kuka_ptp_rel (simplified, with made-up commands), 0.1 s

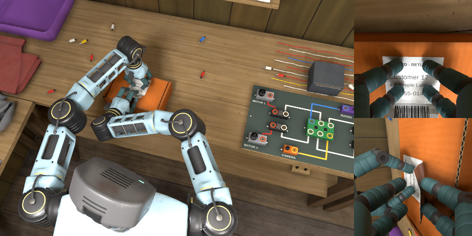R joints 91 -15 -111 78 -143 95 116, 538 92 108, 85 -24 -47, -45 13 -88, 16, tips 19 -15 131, 19 17 131, -19 18 131, -19 -15 131. L joints 85 5 -81 42 -99 92 -68, 607 71 92, 1 0 -100, -27 -96 0, 22, tips 18 18 131, 19 -19 131, -19 -19 132, -19 20 132. Torso joints 615. Base. Camera -21 -170 1181, 40 7 -91, 8 -100 -4

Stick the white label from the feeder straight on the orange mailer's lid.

R: GRIP(15.6)
R: SET_middle({middle_x 0.0, middle_y -1.3, middle_z 0.2})
L: GRIP(22.7)
L: SET_thumb({thumb_x 0.0, thumb_y 1.1, thumb_z 0.0})
